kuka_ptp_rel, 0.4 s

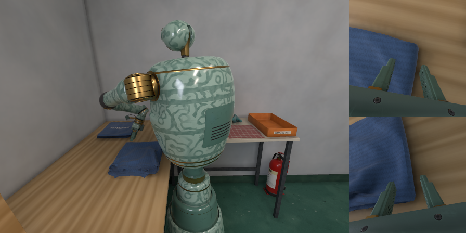R joints 49 41 -91 118 35 -49 -122, 366 -35 861, 35 57 -74, 76 -64 -13, 45. L joints 80 12 -111 81 -148 102 94, 484 123 864, 16 38 -91, 76 -64 -14, 45. Torso joints 388. Base. Camera -549 527 1357, 76 -57 -31, -61 -79 -4

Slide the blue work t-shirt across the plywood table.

R: PTP_REL {A1 -0.04, A2 -0.08, A3 -0.04, A4 -0.19, A5 -0.10, A6 0.17, A7 -0.04}
L: PTP_REL {A1 0.07, A2 -1.07, A3 -0.72, A4 -1.10, A5 0.39, A6 0.07, A7 0.06}
